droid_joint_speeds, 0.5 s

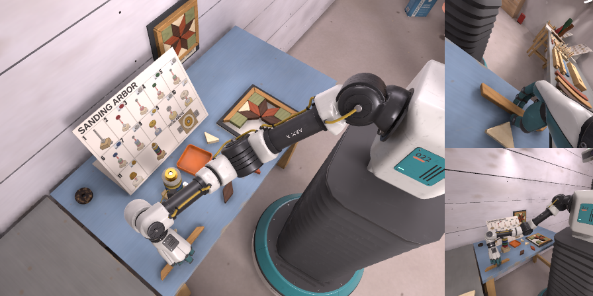R joints 29 36 61 68 -99 -96, 438 -422 20, 0 0 -100, 10 99 0, 19, tips 15 30 124, 24 64 125, 6 64 125, -10 40 66, -21 39 59. Torso joints 390. Base. Camera 559 -234 1051, -42 -23 -88, -52 85 3

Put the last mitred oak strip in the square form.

[0.00, 0.00, 0.00, 0.00, 0.00, 0.00, 0.99, 0.000, 0.015, -0.004, 0.000, -0.008, -0.002, 0.000, -0.008, -0.002, 0.001, 0.000, -0.010, 0.001, 0.000, -0.007, 0.000, 0.000, 0.000, 0.000]
